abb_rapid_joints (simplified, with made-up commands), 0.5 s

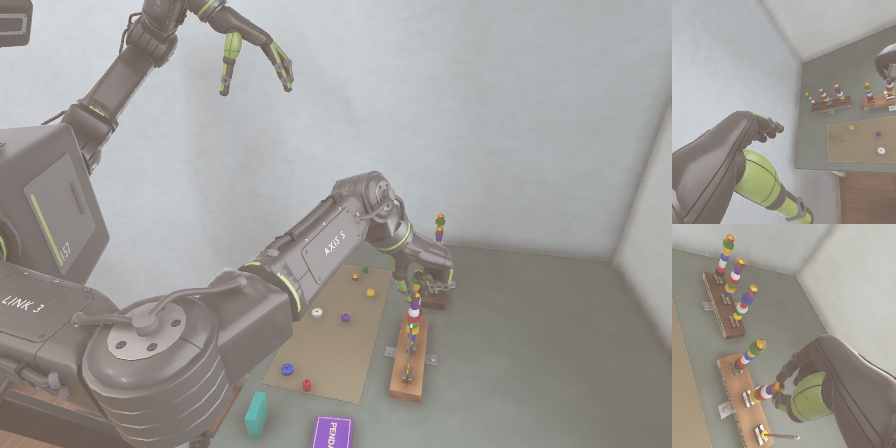R joints 86 37 -82 83 64 -66 39, 627 -168 144, 0 0 -100, 99 17 0, 3, tips 12 35 124, 17 61 126, 6 44 77, -10 41 68, -21 40 61. L joints 137 39 -89 101 -81 96 -118, 425 141 438, 0 0 -100, -100 0 0, 96, tips 15 12 123, 21 -106 124, 4 -106 125, -13 -107 122, -28 -104 102. Torso joints 372. Base. Camera 393 -632 544, 19 86 -47, 97 -24 -4
T_ROB_R: MoveAbsJ [86.3,36.8,-81.7,82.7,63.5,-66.0,39.5], v10, fine, tool0;
T_ROB_R: g_MoveTo 3.0;
T_ROB_R: Set_thumb [12.1,34.9,124.2];
T_ROB_R: Set_index [17.4,61.3,125.9];
T_ROB_R: Set_middle [6.4,44.4,77.4];
T_ROB_R: Set_ring [-9.9,40.8,68.2];
T_ROB_R: Set_little [-21.5,39.9,61.3];
T_ROB_L: MoveAbsJ [137.1,39.4,-89.1,101.3,-80.9,95.7,-117.5], v10, fine, tool0;
T_ROB_L: g_MoveTo 96.0;
T_ROB_L: Set_thumb [15.0,12.0,123.1];
T_ROB_L: Set_index [21.1,-105.6,124.2];
T_ROB_L: Set_middle [4.0,-106.2,125.3];
T_ROB_L: Set_ring [-12.6,-106.9,121.5];
T_ROB_L: Set_little [-28.2,-104.4,102.2];
Set_torso [371.9];
Set_base [0.0,0.0,0.0];

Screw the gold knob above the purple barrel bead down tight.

T_ROB_R: g_MoveTo 10.8;
T_ROB_R: Set_thumb [14.6,29.1,124.3];
T_ROB_R: Set_index [16.3,65.6,126.1];
T_ROB_R: Set_middle [6.4,44.3,77.0];
T_ROB_R: Set_ring [-9.9,40.8,67.5];
T_ROB_R: Set_little [-21.3,39.9,61.3];
